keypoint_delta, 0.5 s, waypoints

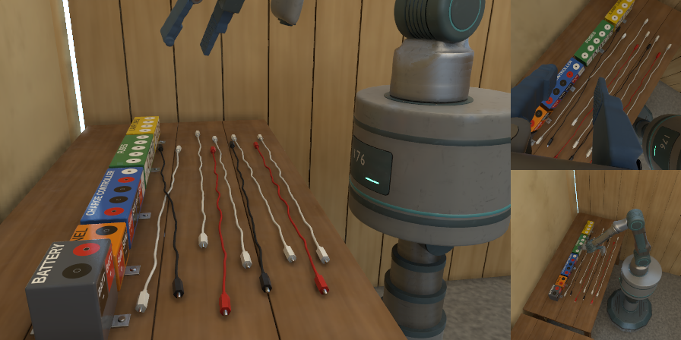R -95 62 851, -41 81 42, 86 18 48, 60. Base. Camera 1160, 0 34 94, 100 0 0

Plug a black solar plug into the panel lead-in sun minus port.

R596541360479491440416467504 B500500500
